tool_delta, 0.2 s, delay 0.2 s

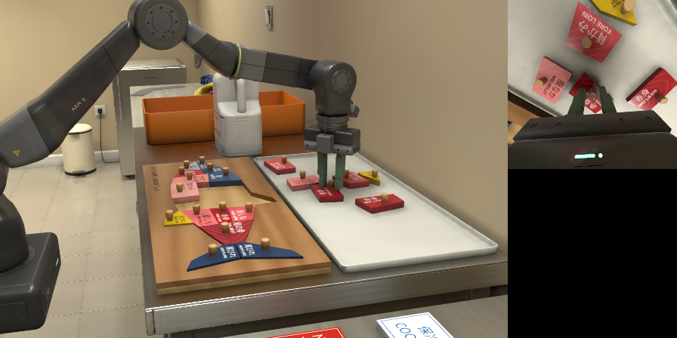R 159 385 1129, 0 100 0, 84 0 -54, 27. Base. Camera 417, -1 30 95, 100 2 0

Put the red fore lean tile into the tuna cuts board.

R500500500500500500473
